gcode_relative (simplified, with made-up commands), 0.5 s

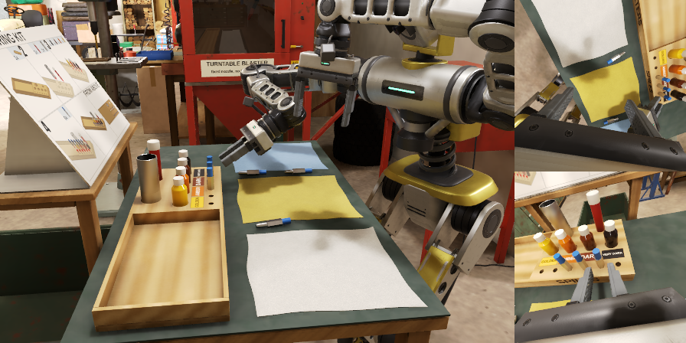R 455 -249 84, 79 -29 -54, -34 -94 0, 27. L 366 5 237, 8 -6 -99, 49 -87 9, 93. Base. Camera 937 634 453, -51 -78 -37, -83 55 -1

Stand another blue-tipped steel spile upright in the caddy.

T1 G91 G1 X-14.3 Y-5.6 Z11.0 A4.2 B4.0 C-4.1 S29.8
T2 G91 G1 X14.6 Y-1.1 Z-22.7 A-3.2 B-2.0 C17.6 S82.0
